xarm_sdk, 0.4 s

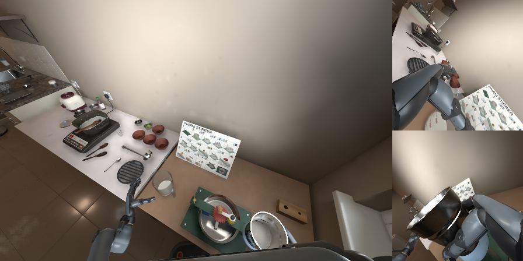R 179 -258 262, 26 94 -22, 97 -26 1, 91, tips 16 -11 122, 28 101 125, 6 92 126, -17 95 121. L 410 239 186, 68 -73 -4, -73 -68 2, 96, tips 17 26 116, 30 -119 116, 6 -120 117, -19 -119 114. Base. Head -4 46. Camera 131 -7 894, 69 -5 -72, -7 -100 0
right.set_servo_cartesian([179.1, -257.7, 261.5, 177.3, -77.3, 77.6])
right.set_gripper_position(805)
right.move_thumb(16.0, -11.2, 121.7)
right.move_index(28.5, 100.6, 125.3)
right.move_middle(5.6, 92.0, 126.1)
right.move_ring(-16.9, 94.6, 121.0)
left.set_servo_cartesian([410.1, 239.1, 185.7, 155.6, -87.6, -22.6])
left.set_gripper_position(850)
left.move_thumb(16.8, 25.7, 115.7)
left.move_index(30.5, -118.6, 116.1)
left.move_middle(5.6, -119.7, 117.1)
left.move_ring(-19.3, -119.5, 113.7)
base.move(0.0, 0.0, 0.0)
head.move(-4.1, 46.0)

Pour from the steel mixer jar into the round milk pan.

right.set_servo_cartesian([144.3, -182.6, 254.8, 178.5, -76.3, 84.5])
right.set_gripper_position(672)
right.move_thumb(18.2, 0.5, 123.8)
right.move_index(29.5, 87.7, 128.2)
right.move_middle(3.6, 82.0, 125.1)
right.move_ring(-16.8, 94.7, 121.0)
left.set_servo_cartesian([410.0, 239.5, 185.7, 155.0, -87.6, -22.0])
left.move_thumb(16.9, 25.9, 115.6)
left.move_index(30.7, -117.6, 116.6)
left.move_ring(-19.6, -118.6, 113.6)
base.move(0.1, 0.0, 0.0)
